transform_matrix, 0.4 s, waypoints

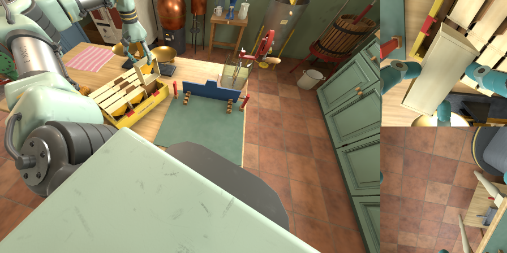R 290 -459 1137, 0 0 -100, 0 100 0, 142, tips 0 -82 147, 71 41 147, -71 41 147. L 455 540 1046, -1 0 -100, -81 58 0, 56, tips 0 36 147, 32 -19 147, -31 -17 146. Base. Head 32 59. Camera 81 36 1402, 43 27 -86, 53 -85 0
right matrix: -1.000 0.000 0.000 0.290 0.000 1.000 0.003 -0.459 0.000 0.003 -1.000 1.137; gripper: 0.142; thumb: 0.000 -0.082 0.147; index: 0.071 0.041 0.147; middle: -0.071 0.041 0.147
left matrix: -0.583 -0.812 -0.006 0.455 -0.812 0.583 -0.001 0.540 0.004 0.004 -1.000 1.046; gripper: 0.056; thumb: 0.000 0.036 0.147; index: 0.032 -0.019 0.147; middle: -0.031 -0.017 0.146
base: 0.000 0.000 0.000
head: 0.564 1.033

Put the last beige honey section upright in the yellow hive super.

right matrix: -1.000 0.000 0.000 0.290 0.000 1.000 0.004 -0.459 0.000 0.004 -1.000 1.138
left matrix: -0.590 -0.807 0.001 0.446 -0.807 0.590 0.009 0.538 -0.008 0.004 -1.000 0.980; gripper: 0.041; thumb: 0.000 0.035 0.146; index: 0.028 -0.017 0.145; middle: -0.028 -0.017 0.145
head: 0.562 1.033
